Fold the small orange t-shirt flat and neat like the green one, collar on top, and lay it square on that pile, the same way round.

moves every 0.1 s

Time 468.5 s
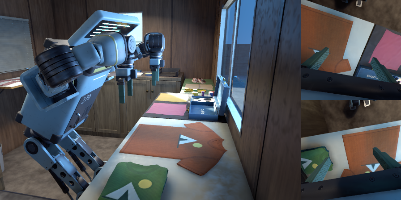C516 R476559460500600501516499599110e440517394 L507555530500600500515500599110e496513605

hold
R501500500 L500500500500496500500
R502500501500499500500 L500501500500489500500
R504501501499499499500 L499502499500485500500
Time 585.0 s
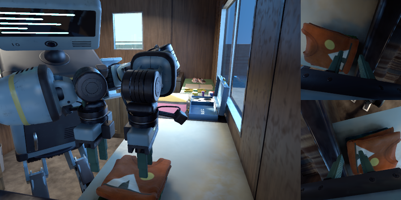C516 R468579370502600508522492597040e395535344 L498578366502600508479509403040e512517437

hold
hold
R498493501500502500510 L500493503500501500510
R495485503500504500518 L500486507500503501519
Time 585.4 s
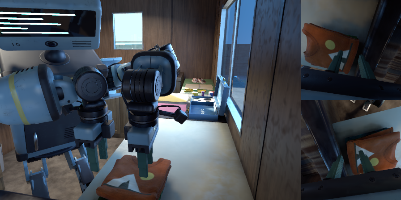C516 R468578370502600508523492597048e395535344 L498577366502600508478509403048e513517437

R490480505499505500500 L498480513499505501500
R485479508499506501509 L497479518499505500508
R481478509499507501500 L497478523498506500500
R479478510498508501508 L496479526499506501509
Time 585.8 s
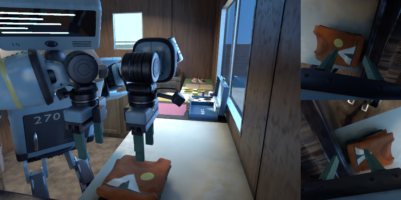C516 R462568373502600507531493595067e391530343 L497568374502600506470506405067e517511445

R477479512498509501500 L495479529499507501500
R475480513499509501509 L495480531499507501508
R474482513499509501500 L495482532499507501500
R474484512498509501509 L495484532499507501509
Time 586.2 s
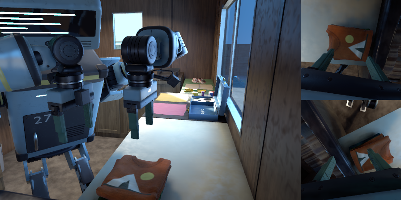C516 R451559379502600504544496590084e385524342 L495559387502600504460504408084e523506457

R476486511498508501500e486485499 L496485530499507501500
R478487511499508501508e485480501 L496487527499507501509
R481489510499508501500e488482502 L496490524499506501500
R483492508499507501509e491489501 L497492520499505501508
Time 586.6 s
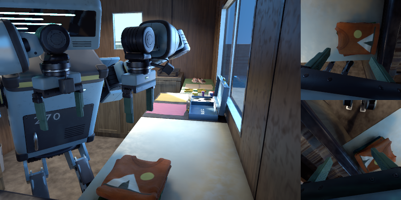C516 R442554383501600501554499584101e379516342 L494554398501600501452502412102e527504468

R488495505500505501500e494493501 L498494514499504501500
R493497503500504501500e496495501 L499497509500504501500
Re499497501 L499499504
R499500500500501500500
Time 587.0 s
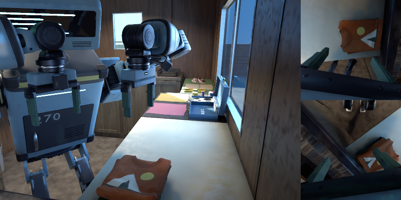C516 R438552386500600500560500580110e377514342 L493552404500600500446500416110e528504473

R500500500
R500500500
hold
hold
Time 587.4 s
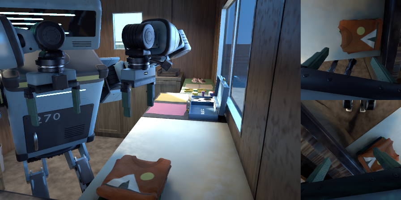C516 R437552386500600500561500579110e377514342 L493552404500600500446500416110e528504472

hold
hold
hold
hold
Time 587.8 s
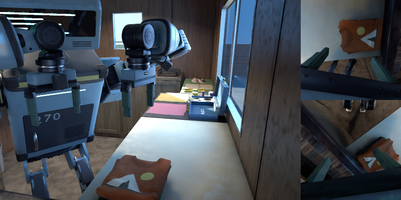C516 R437552386500600500561500579110e377514342 L493552404500600500446500416110e528504472

done
